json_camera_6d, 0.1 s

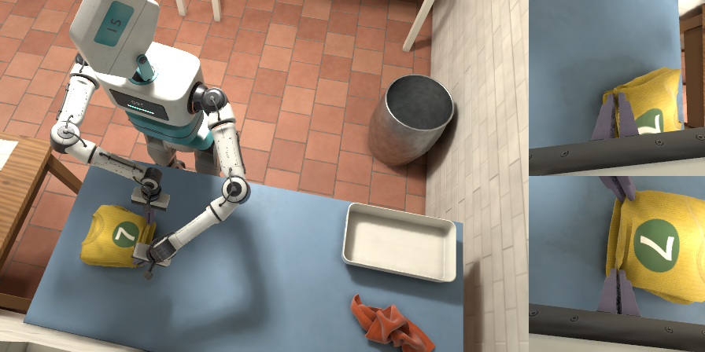R -451 177 1532, -24 65 72, -96 -25 -9, 3. L -477 323 1467, -59 33 74, -80 -38 -47, 8. Base. Camera 1536, 1 -41 -91
{"right": {"position": [-0.451, 0.177, 1.532], "rotation": [-0.119, 0.714, -0.690, -0.964, -0.250, -0.093], "gripper": 0.003}, "left": {"position": [-0.477, 0.323, 1.467], "rotation": [-0.127, 0.865, -0.485, -0.796, -0.381, -0.471], "gripper": 0.008}, "base": [0.000, 0.000, 0.000]}

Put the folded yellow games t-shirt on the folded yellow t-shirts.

{"right": {"position": [-0.445, 0.179, 1.536], "rotation": [-0.118, 0.718, -0.686, -0.966, -0.243, -0.089], "gripper": 0.000}, "left": {"position": [-0.471, 0.327, 1.471], "rotation": [-0.129, 0.866, -0.483, -0.801, -0.378, -0.464], "gripper": 0.007}, "base": [0.000, 0.000, 0.001]}
